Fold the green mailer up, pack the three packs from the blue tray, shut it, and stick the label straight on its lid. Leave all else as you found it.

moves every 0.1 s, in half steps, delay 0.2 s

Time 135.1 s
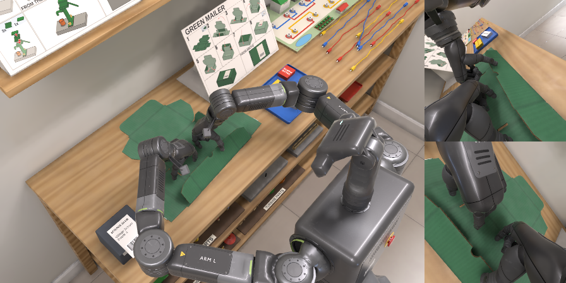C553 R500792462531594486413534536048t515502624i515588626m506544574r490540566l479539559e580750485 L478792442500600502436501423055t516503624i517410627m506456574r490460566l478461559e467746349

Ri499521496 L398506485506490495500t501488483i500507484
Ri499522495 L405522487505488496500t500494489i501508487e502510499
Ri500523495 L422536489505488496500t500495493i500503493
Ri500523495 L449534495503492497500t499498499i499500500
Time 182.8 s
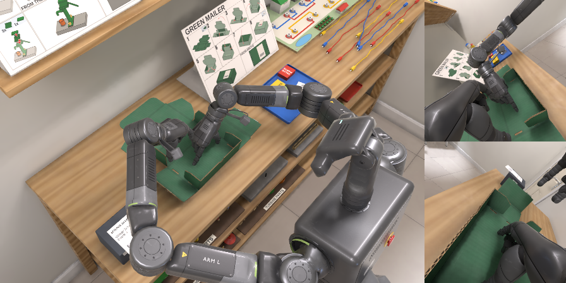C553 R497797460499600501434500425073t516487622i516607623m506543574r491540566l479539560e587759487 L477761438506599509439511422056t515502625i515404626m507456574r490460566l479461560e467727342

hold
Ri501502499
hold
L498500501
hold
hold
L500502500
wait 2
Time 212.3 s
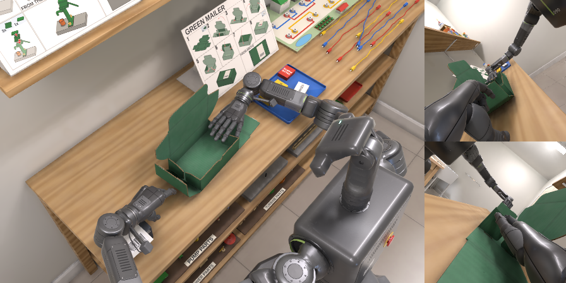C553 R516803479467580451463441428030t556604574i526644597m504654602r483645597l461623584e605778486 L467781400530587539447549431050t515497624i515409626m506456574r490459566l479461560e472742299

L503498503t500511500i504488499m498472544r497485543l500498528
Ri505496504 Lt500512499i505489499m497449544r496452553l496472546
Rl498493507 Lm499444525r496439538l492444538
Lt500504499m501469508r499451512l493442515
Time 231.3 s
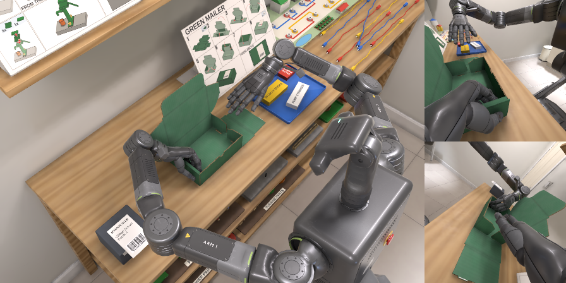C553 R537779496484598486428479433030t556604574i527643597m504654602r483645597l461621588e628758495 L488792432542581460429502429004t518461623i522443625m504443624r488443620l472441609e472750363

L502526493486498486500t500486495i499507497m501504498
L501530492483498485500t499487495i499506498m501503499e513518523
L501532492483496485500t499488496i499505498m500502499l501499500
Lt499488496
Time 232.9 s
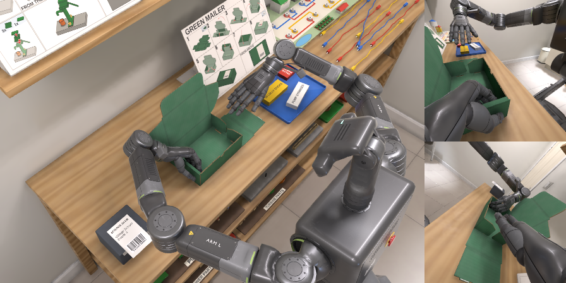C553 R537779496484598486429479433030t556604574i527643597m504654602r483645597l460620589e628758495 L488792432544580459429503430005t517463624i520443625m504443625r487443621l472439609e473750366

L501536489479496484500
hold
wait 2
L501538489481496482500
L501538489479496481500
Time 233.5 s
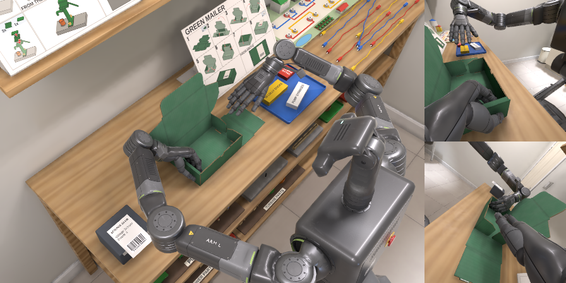C553 R537779496484598486429479433030t556604574i527643597m504654602r483645597l460620588e628758495 L488792432544580459429503430005t517463624i520443625m505443625r487443621l472439609e473750366

hold
hold
Ll500499500
hold
hold
L501540489
L501540489476496480500
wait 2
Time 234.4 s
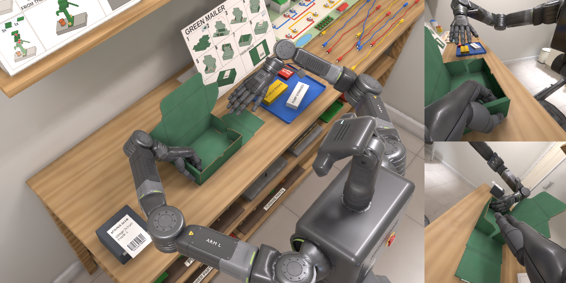C553 R538779496484598486428479433030t556604574i527643597m504654602r483645597l460621588e628758495 L488792432545580459429504430005t517463624i520443625m505443625r487443621l472438609e473750366

hold
L500542487478498479500
L501544489477498478500
hold
hold
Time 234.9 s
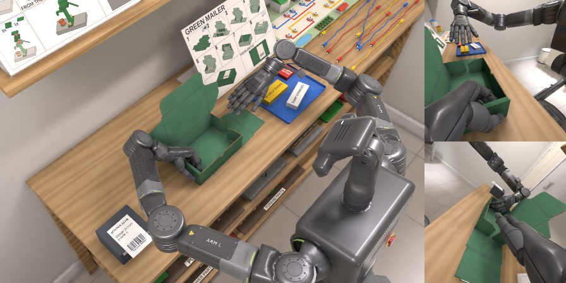C553 R538779496484598486429479433030t556604574i527643597m504654602r483645597l460621588e628758495 L488792432545579459429504430006t517463624i520443625m505443625r487443621l472438609e473751367

hold
L498522488487496493500t500482493i500508497m500504498
L498506488497496503500t502470486i500514494m500507497r500502500l501501500
L498500491497496500500t502468483i499517492m500508496
Rl500499500 Li499518492m500510496r501503499
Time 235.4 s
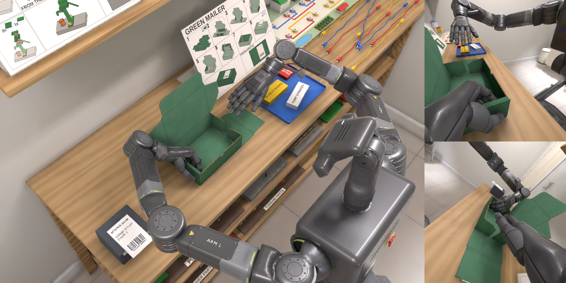C553 R537779496484598486428479433030t556604574i527643597m504654602r483645597l460621588e628758495 L488792432542581460429503430004t518462624i521442625m505443625r487443621l472438609e472750363

Lr501504499
Rl500502497
Lt502469484i498518492m501510495r500503499
hold
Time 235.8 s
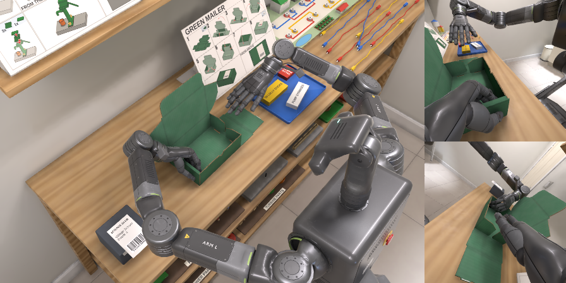C553 R537779496485598486428479433030t556604574i527643597m504654602r483645597l461619590e628758495 L488791432543581460430503429003t518461623i522443625m504443625r488444621l473439609e471750363

Rl499503496
L502506496t501475488i498514494m500508496
L502512496t500479491i498512496m500506497r500502499
L501516494495500497500t500483493i499510497
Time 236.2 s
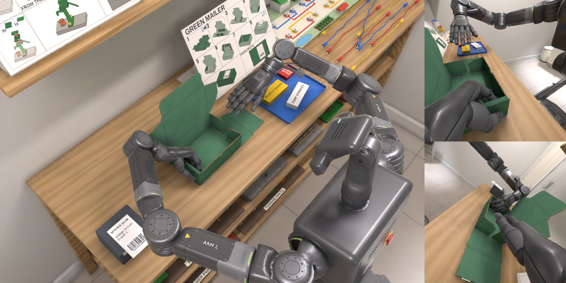C553 R537779496485598486428479433030t556604574i527643597m504654602r483645597l461620589e628758495 L488791432543581460430503429003t518461623i521443625m505443625r488444621l473439609e472750363

L501520494492500493500t500485494i500509497m500505498r500501500
L501524494488498489500t500487495i500508497m500504498l500499500
L502528493484498487500t500488496
L501530492483498485500t499488496i500506498m500503499
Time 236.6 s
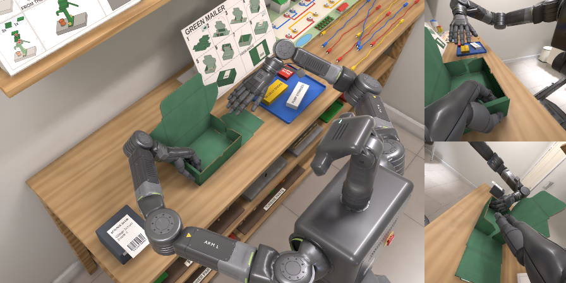C553 R537779496484598486429479433030t556604574i527643597m504654602r483645597l460620589e628758495 L488792432544580459429503429005t517463624i520443625m504444625r487444621l472439609e472750364

Lt499488496
Li500505498
Lt499489496
L502530490m500502499
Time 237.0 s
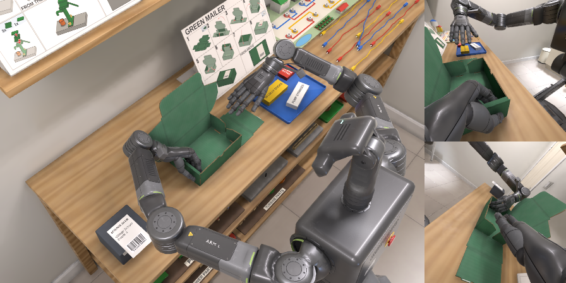C553 R537779496484598486429479433030t556604574i527643597m504654602r483645597l460620589e628758495 L488792432544580459429503430005t517463624i521443625m504444625r487444621l472438609e473751365

hold
hold
L502532490482498484500
L501534492
hold
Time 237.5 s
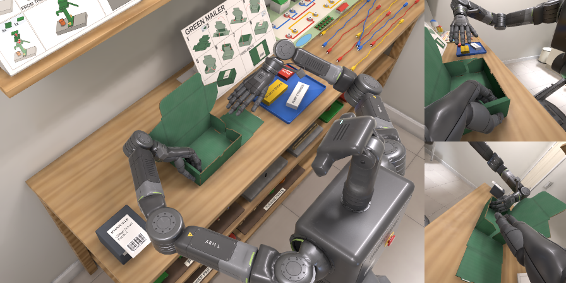C553 R537779496484598486429479433030t556604574i527643597m504654602r483645597l460620588e628758495 L488792432545580459429504430005t517463624i521443625m504444625r487445621l472438609e473751365

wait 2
L502534490479498484500
L502536490
hold
L502536490481498482500
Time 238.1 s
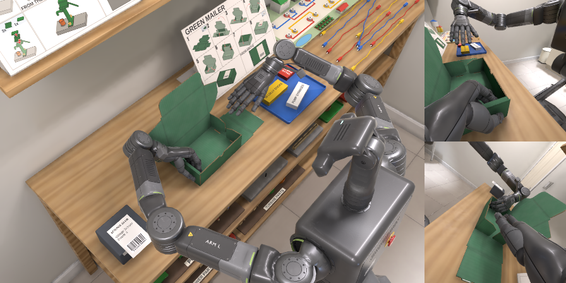C553 R537779496484598486429479433030t556604574i527643597m504654602r483645597l460621588e628758495 L488792432545580459429504429005t517463624i521443625m504444625r487445621l472438609e473751366

hold
hold
L501538489478498482500
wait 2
Rl500502497
hold
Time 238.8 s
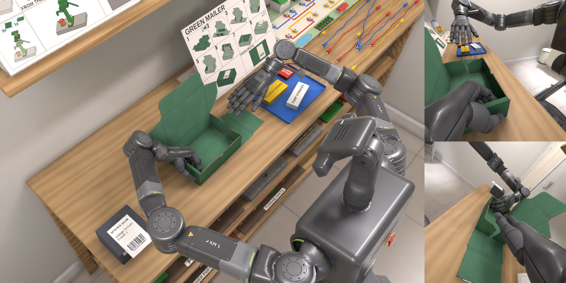C553 R538779496484598486429479433030t556604574i527643597m504654602r483645597l461621588e628758495 L488792432545580459429504430005t517463624i521443625m504444625r487445621l472438609e473751366

hold
L502540490476498480500
L502540490475498479500
hold
L501542489
hold
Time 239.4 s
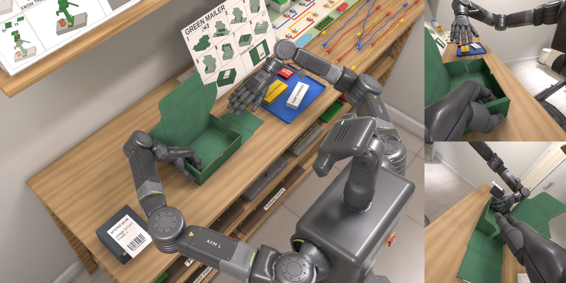C553 R538779496484598486429479433030t556604574i527643597m504654602r483645597l461621588e628758495 L488792432545579459429504429005t517463624i521443625m504444625r487445621l472438609e473751366

hold
L500522490488498492500t500481493i500509497m500504498r500501500e503506503
L500504490496498501500t502470486i499515494m500508497r501503499
L499500493497498500500t502467483i499517492m500509496l500501500
Li499518492r501504498
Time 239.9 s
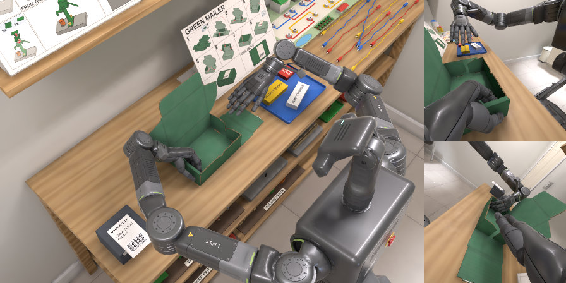C553 R537779497485598486428479433030t556604574i527643597m504654602r483645597l461621588e628758495 L488792432542582461429502429004t518461624i520443625m504443625r488444621l472438609e472749363

L502500493m501510495
hold
hold
hold
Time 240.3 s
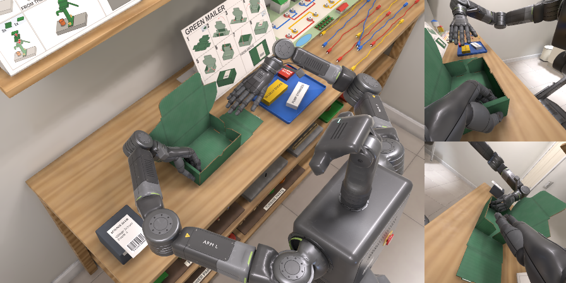C553 R537779496484598486428479433030t556604574i527643597m504654602r483645597l461621588e628757495 L488791432543581460430503429003t517461623i521443625m504444625r488444621l472439609e471749363

hold
L502508496t502474488i499514494m501508496r500503499
L502514496t501479491i499512496m501507497r500502499
L502518496493500495500t500482493i499510497m500506498
L502520496490498490500t500484494i499509497m500505498r500501500
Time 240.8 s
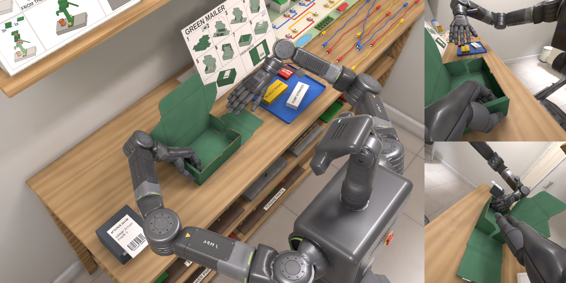C553 R537779496484598486428479433030t556604574i527643597m504654602r483645597l461621588e628757495 L488792432543581460429503429004t518462624i521443625m504444625r488444621l472439609e472749363

L502524493487498487500t500486495i500508497
L502530493484498487500t499486495i500507497m500503498
L501530492484498487500t499487496i500506498m500503499
Lt499488496
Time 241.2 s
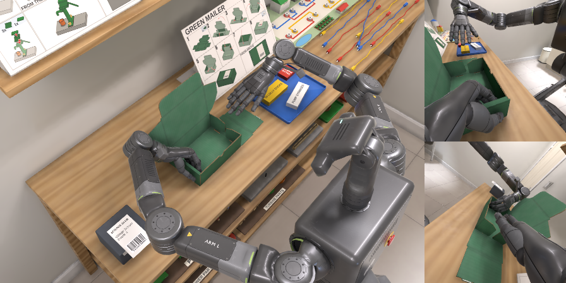C553 R537779496484598486429479433030t556604574i527643597m504654602r483645597l461621588e628757495 L488792432545580459429503429005t517463624i521443625m504444625r488445621l472439609e473750365

hold
Rl500499500 Lt499489496i500506498
hold
Rl499502497
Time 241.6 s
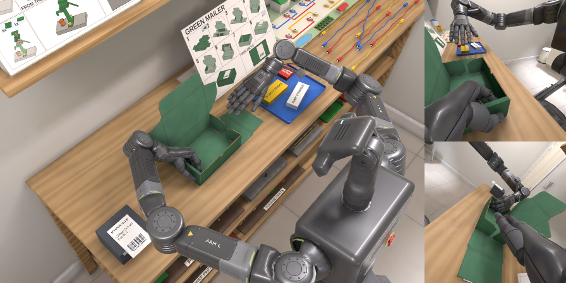C553 R537779496484598486428479433030t556604574i527643597m504654602r483645597l461620588e628758495 L488792432544580459429503429005t517463624i521443625m504444625r488445621l472439609e473750365

Rl499504495
L501530492483498485500i500505498
L501532492482498484500
hold
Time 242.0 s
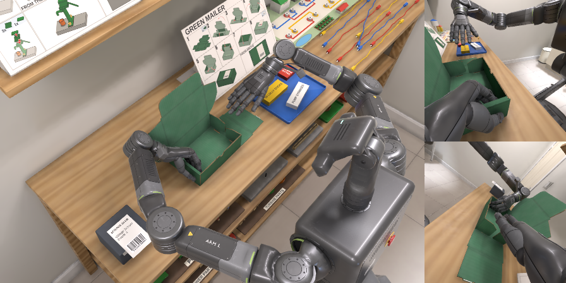C553 R537779496484598486428479433030t556604574i527643597m504654602r483645597l461620589e628758495 L488792432545579459429503429005t517463624i521443625m504444625r488445621l472439609e473750365

L502534490
hold
L501534492482498484500
hold
